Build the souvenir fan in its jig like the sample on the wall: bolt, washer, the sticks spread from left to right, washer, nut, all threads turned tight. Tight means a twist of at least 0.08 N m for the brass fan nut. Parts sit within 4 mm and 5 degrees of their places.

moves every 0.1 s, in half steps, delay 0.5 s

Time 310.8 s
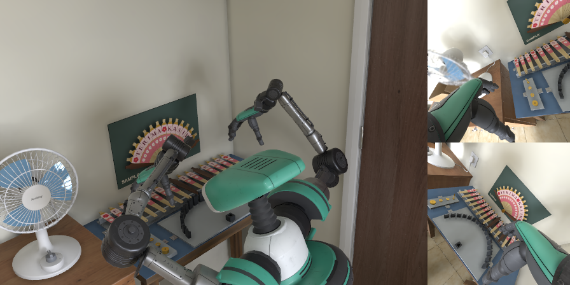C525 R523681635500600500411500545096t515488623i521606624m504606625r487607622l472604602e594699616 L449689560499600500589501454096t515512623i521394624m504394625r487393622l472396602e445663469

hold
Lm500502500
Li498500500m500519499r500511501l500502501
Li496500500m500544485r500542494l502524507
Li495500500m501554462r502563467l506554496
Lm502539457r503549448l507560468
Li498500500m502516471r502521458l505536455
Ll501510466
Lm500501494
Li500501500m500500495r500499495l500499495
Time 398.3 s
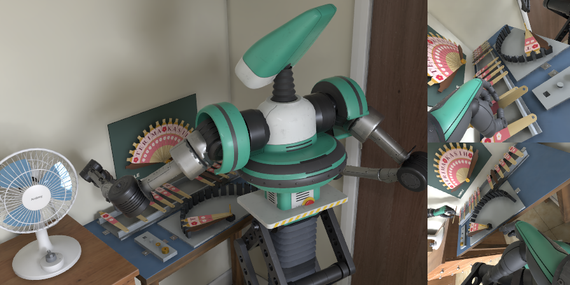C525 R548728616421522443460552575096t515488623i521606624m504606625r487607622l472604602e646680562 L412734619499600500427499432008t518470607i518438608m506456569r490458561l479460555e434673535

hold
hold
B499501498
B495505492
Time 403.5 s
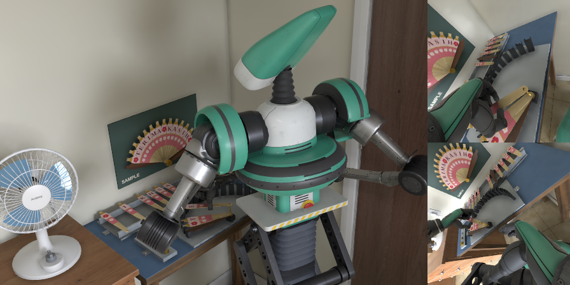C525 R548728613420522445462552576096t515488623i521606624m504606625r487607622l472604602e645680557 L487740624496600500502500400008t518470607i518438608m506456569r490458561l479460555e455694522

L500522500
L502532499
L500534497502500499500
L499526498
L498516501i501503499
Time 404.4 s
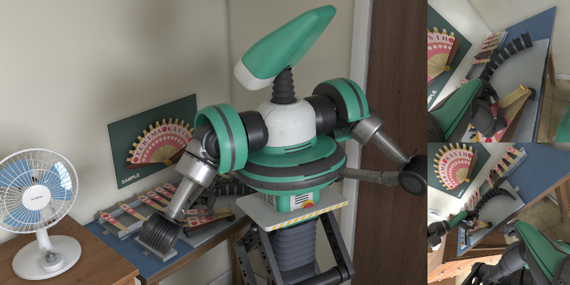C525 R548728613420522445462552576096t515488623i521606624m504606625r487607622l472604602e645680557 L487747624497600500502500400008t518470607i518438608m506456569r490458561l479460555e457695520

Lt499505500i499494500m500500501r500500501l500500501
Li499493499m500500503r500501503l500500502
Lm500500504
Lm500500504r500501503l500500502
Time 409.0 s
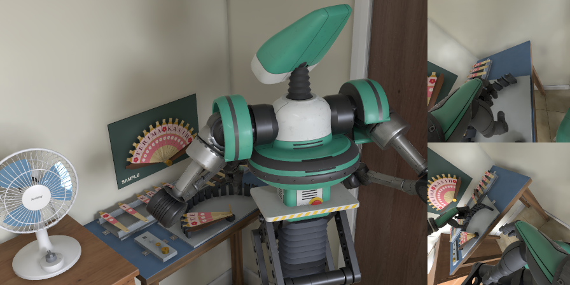C525 R571728618409522465481552583096t515488623i521606624m504606625r487607622l472604602e652680540 L514735643497600501478500402018t517476607i517430608m506456574r490460566l478461559e458693551

L469504607500534497500
L470504613500536497500
L470504613500536497500
L470504613500534497500
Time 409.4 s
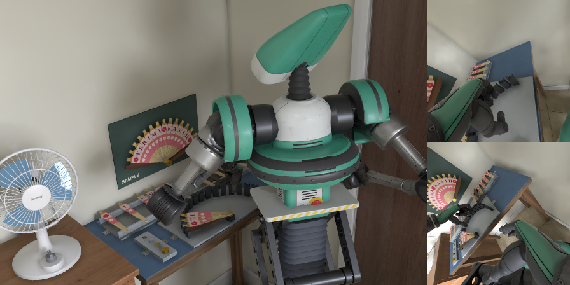C525 R571728618409522465481552583096t515488623i521606624m504606625r487607622l472604602e652680540 L512735650497600501470500404018t517476607i517430608m506456574r490460566l478461559e457694560

L469506610501534498500
L469516600501530498500
L466526587501524498500
L466536567501514498500
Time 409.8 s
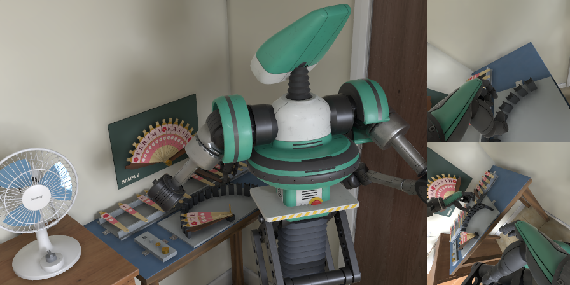C525 R571728618409522465481552583096t515488623i521606624m504606625r487607622l472604602e652680540 L506736673498600500448499414018t517476607i517430608m506456574r490460566l478461559e457692580

L468540551501508498500
L471536535502502501500
L475526526
L483514515
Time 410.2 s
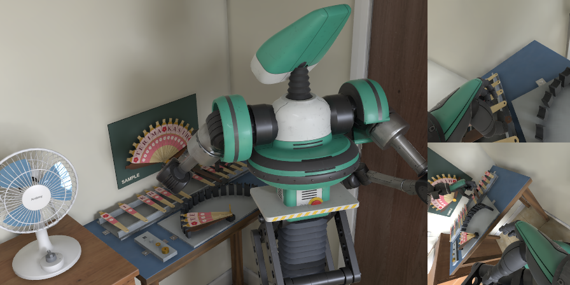C525 R571728618409522465481552583096t515488623i521606624m504606625r487607622l472604602e652680540 L500738694499600499430499428018t517476607i517430608m506456574r490460566l478461559e464688600

L491506508
hold
L499500502
hold
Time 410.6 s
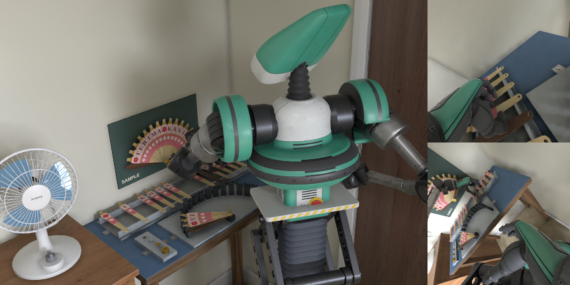C525 R571728618409522465481552583096t515488623i521606624m504606625r487607622l472604602e652680540 L494745705500600500427500432018t517476607i517430608m506456574r490460566l478461559e471686609

hold
hold
L500504503
L499508504
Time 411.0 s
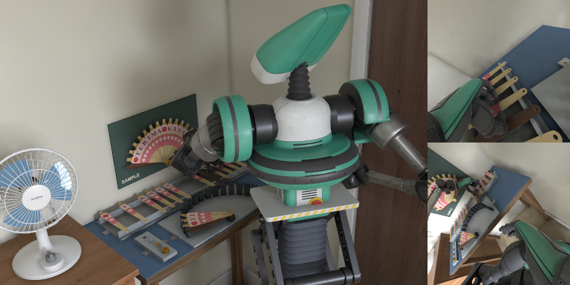C525 R571728618409522465481552583096t515488623i521606624m504606625r487607622l472604602e652680540 L492746707500600500427500432018t517476607i517430608m506456574r490460566l478461559e471685610

L500514507
L500518507
L499516504
L499512502
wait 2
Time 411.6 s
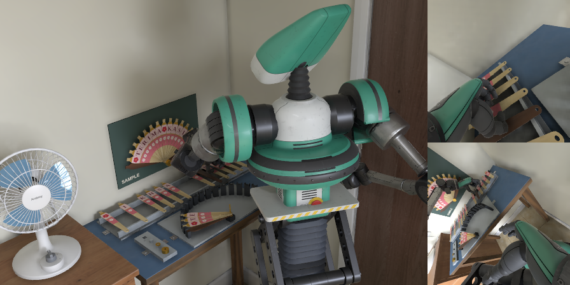C525 R571728618409522465481552583096t515488623i521606624m504606625r487607622l472604602e652680540 L492747708500600500427500432018t517476607i517430608m506456574r490460566l478461559e473685611

Lt500497500i500503500
Lt501495499i501505500
Li501505500
Li501505500
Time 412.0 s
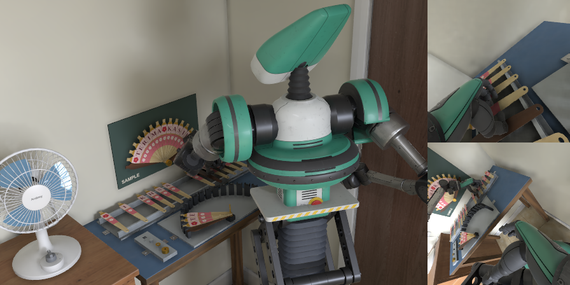C525 R571728618409522465481552583096t515488623i521606624m504606625r487607622l472604602e652680540 L492750708500600500427500432018t517476607i517430608m506456574r490460566l478461559e474684612

Li500505500
Lt500499500i500505500
Li500501500
L500502500i501502499m500500499r500500499
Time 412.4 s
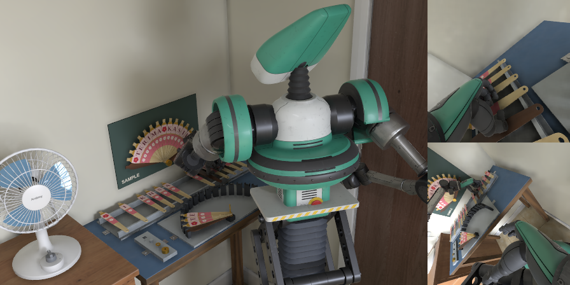C525 R571728618409522465481552583096t515488623i521606624m504606625r487607622l472604602e652680540 L492750708500600500427500432012t517472606i518434608m506456574r490460566l478461559e474684612

Lm500500497r500500497l501500498
Lt500498499i501504498
Li500504499m500500497r500500497l501500497
Lm500500497
Lr500499498l500499498
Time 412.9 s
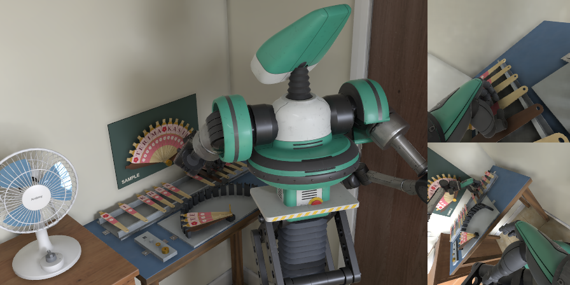C525 R571728618409522465481552583096t515488623i521606624m504606625r487607622l472604602e652680540 L492750708500600500427500432009t518471606i518437608m506456573r490460566l478461559e474684612

L500500500
L500494500
L500484500
L500466500
L500450497
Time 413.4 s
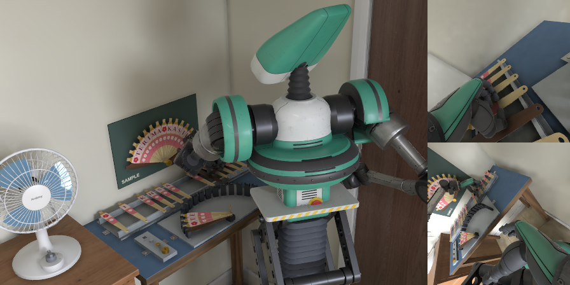C525 R571728618409522465481552583096t515488623i521606624m504606625r487607622l472604602e652680540 L492750708500600500427500432009t518471607i518437609m506456569r491459562l479461556e474684612

L498444489500498500500
L498446476498494499500
L495460454498488499500
L495474428500484500500
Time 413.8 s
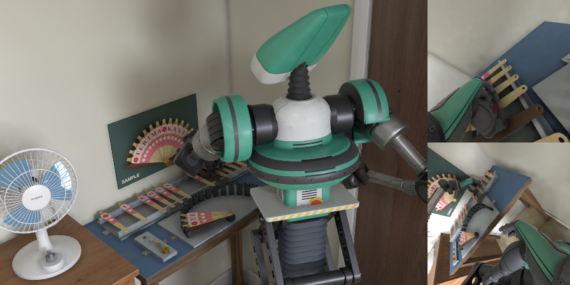C525 R571728618409522465481552583096t515488623i521606624m504606625r487607622l472604602e652680540 L492746708500600500427500432009t518471607i518437609m506456568r491459561l479460555e473684612

L496490404500478500500
L496498389500476500500
L496502384498474499500
L496502384498474499500
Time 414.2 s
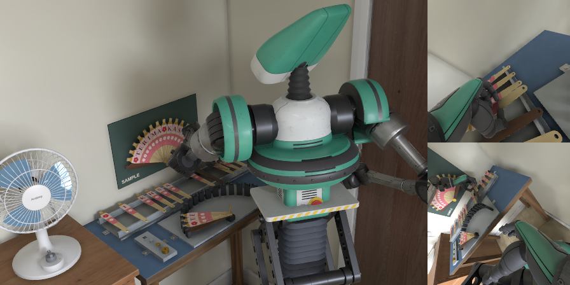C525 R571728618409522465481552583096t515488623i521606624m504606625r487607622l472604602e652680540 L491736705500600500429500430009t518471607i518437609m506456568r491459561l479460555e465685605

L494502382498472499500
L494504382498472499500
L493504384498474499500
L494504385500474500500
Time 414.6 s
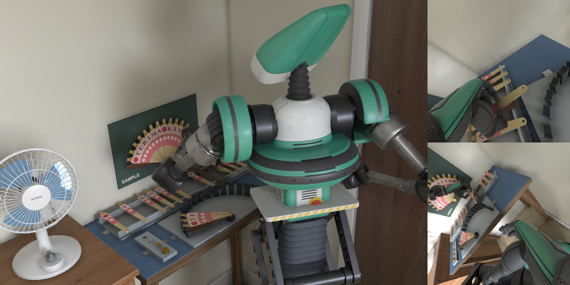C525 R571728618409522465481552583096t515488623i521606624m504606625r487607622l472604602e652680540 L490734685499600501441500419009t518471607i518437609m506456568r491459561l479460555e453688582

L494502392499476502500
L494504400499476502500e470408437
L495506414498480499500e480420447
L498508423498484499500e502454441
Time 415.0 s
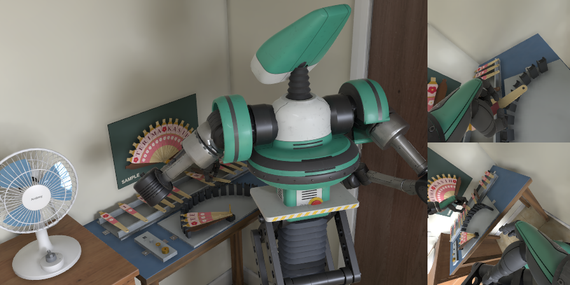C525 R571728618409522465481552583096t515488623i521606624m504606625r487607622l472604602e652680540 L489735660500600500458500409009t518471607i518437609m506456568r491459561l479460555e444680558

L495510444497488500500e516486447
L495510466499492502500e514498465
L497508485499496502500
hold
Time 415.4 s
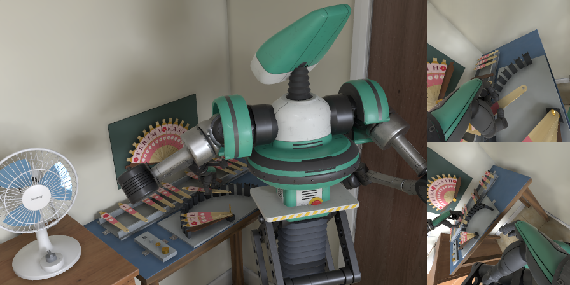C525 R571728618409522465481552583096t515488623i521606624m504606625r487607622l472604602e652680540 L488735639499600501474501403009t518471607i518437609m506456568r491459561l479460555e438663543

hold
hold
hold
hold
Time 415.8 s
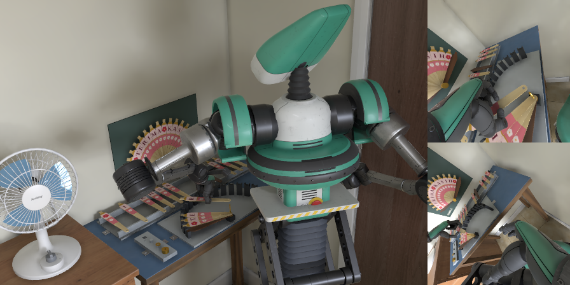C525 R571728618409522465481552583096t515488623i521606624m504606625r487607622l472604602e652680540 L487737628500600500481500402009t518471607i518437609m506456568r491459561l479460555e441661535

hold
L503502500500502500500
L504506498500504500500
L504508495501506498500
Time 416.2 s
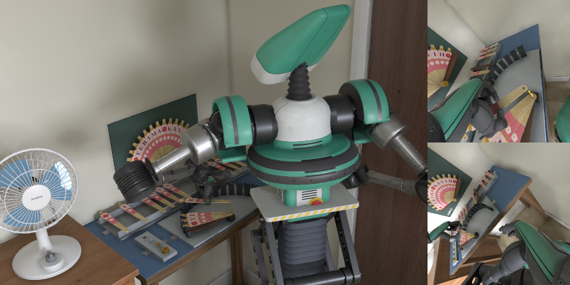C525 R571728618409522465481552583096t515488623i521606624m504606625r487607622l472604602e652680540 L487737628500600500481500402009t518471607i518437609m506456568r491459561l479460555e441661535

L504510495501506498500
L502512497
L501512498
L501510498
L502508501
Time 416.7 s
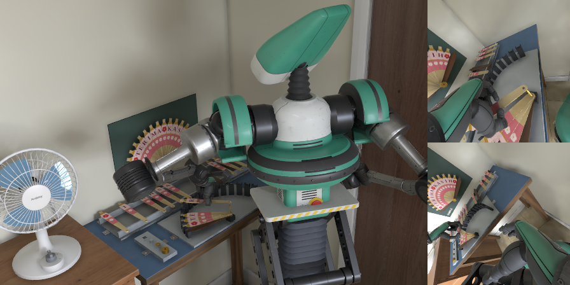C525 R571728618409522465481552583096t515488623i521606624m504606625r487607622l472604602e652680540 L488738628500600500478500402009t518471607i518437609m506456568r491459561l479460555e440661536

hold
L500502500
hold
Lt499499499i501505497r499500499
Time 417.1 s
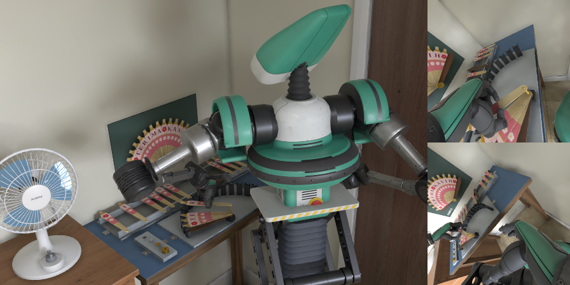C525 R571728618409522465481552583096t515488623i521606624m504606625r487607622l472604602e652680540 L488740627500600500477500403009t518471607i518437609m506456568r491459561l479460555e441661536

hold
hold
L500510500
L500520500
L500530500498500499500
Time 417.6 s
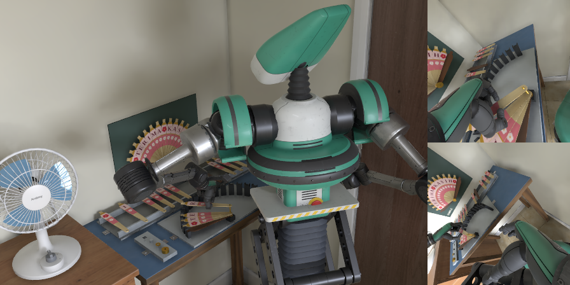C525 R571728618409522465481552583096t515488623i521606624m504606625r487607622l472604602e652680540 L488740628500600500477500403009t518471607i518437609m506456568r491459561l479460555e441662536

L500532500
L500526500
L501516498i501503499
L500508500t499499500i500501500
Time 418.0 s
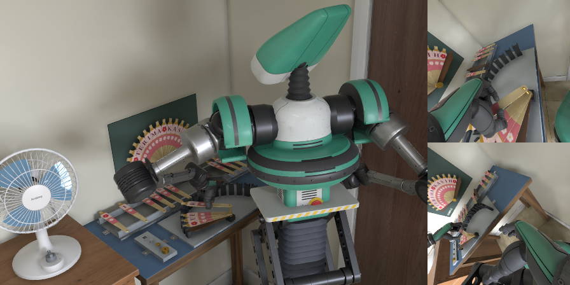C525 R571728618409522465481552583096t515488623i521606624m504606625r487607622l472604602e652680540 L488742628500600500477500403009t518471607i518438608m506456568r490459561l479460555e441663536

Lt500501500i500499500
L502500501501500498500t500502500
Lt500503500i500498500
Lt499506500i499493500m500500502r500500502l500500502
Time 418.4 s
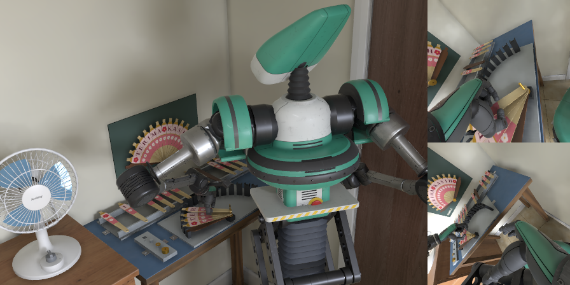C525 R571728618409522465481552583096t515488623i521606624m504606625r487607622l472604602e652680540 L488747628501600500478500403009t518471607i518438608m506456568r490459561l479460555e442666536

Lt500503500m500500504
Lm500500504r500500503
Lt500500499m500500503l500500502
Lm500500502r500500502
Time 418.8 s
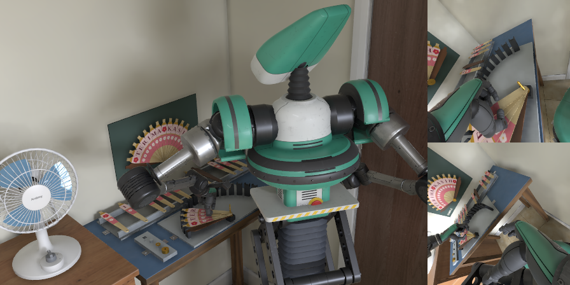C525 R571728618409522465481552583096t515488623i521606624m504606625r487607622l472604602e652680540 L488748628501600500477500403011t517473607i518437608m506456568r490459561l479460555e443667536

Lr500500502
hold
Lr500501501l501501501
L500500500
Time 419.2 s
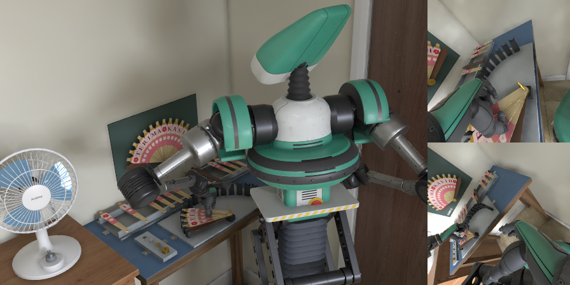C525 R571728618409522465481552583096t515488623i521606624m504606625r487607622l472604602e652680540 L488748628502600500477500403018t517476607i517430608m506456573r490459564l478460557e443667536

L500492500
L498482499
L497468500
L493456500
L480452500500504500500
L463458499499510502500e492456487
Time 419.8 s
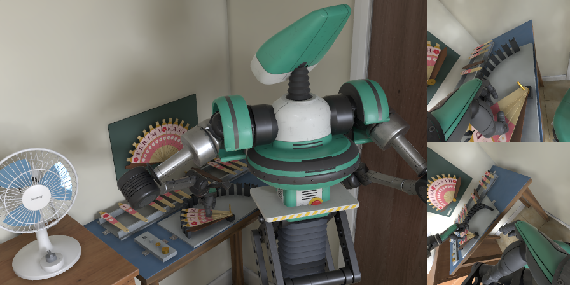C525 R571728618409522465481552583096t515488623i521606624m504606625r487607622l472604602e652680540 L488747628502600500478500403018t517477606i517430608m506456574r490460566l479461559e442666536

L437472497499516502500e506470472
L412486496499522502500e511480466
L395498496500526500500e511490473
L388500498500528500500e513510480
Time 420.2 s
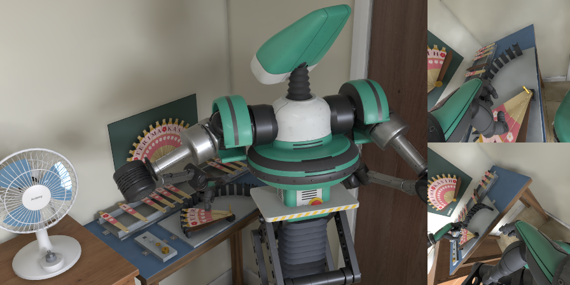C525 R571728618409522465481552583096t515488623i521606624m504606625r487607622l472604602e652680540 L486739627502600500477501403018t517477606i517430608m506456574r490460566l479461559e439658536

L387502497500528500500e517534488
L391502498502528501500e518552499
L392506496500530500500e513558512
L392504496500530500500
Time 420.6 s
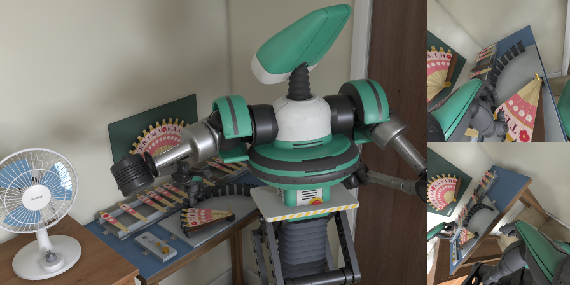C525 R571728618409522465481552583096t515488623i521606624m504606625r487607622l472604602e652680540 L470735627501600499463500407018t517477606i517430608m506456574r490460566l479461559e441654530

L394506497500530500500
L396510501502528501500
L407520507500522500500
L419530514499516502500
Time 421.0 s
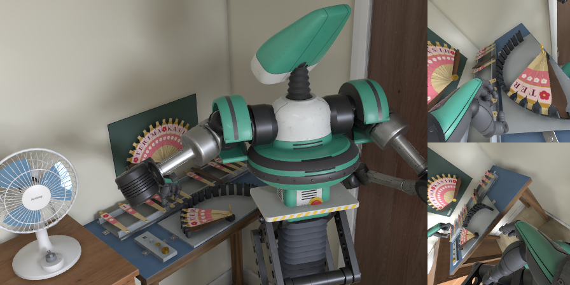C525 R571728618409522465481552583096t515488623i521606624m504606625r487607622l472604602e652680540 L444735627501600500443500418018t517477606i517430608m506456574r490460566l479461559e444663530

L437536523500510503500
L454538528
L469532527500502500500
L479520524
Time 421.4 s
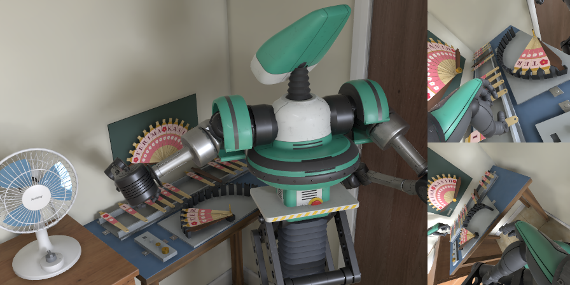C525 R571728618409522465481552583096t515488623i521606624m504606625r487607622l472604602e652680540 L426737628501600500430501428018t517477606i517430608m506456574r490460566l479461559e440664541

L488510516
L493504510500500503500
hold
hold
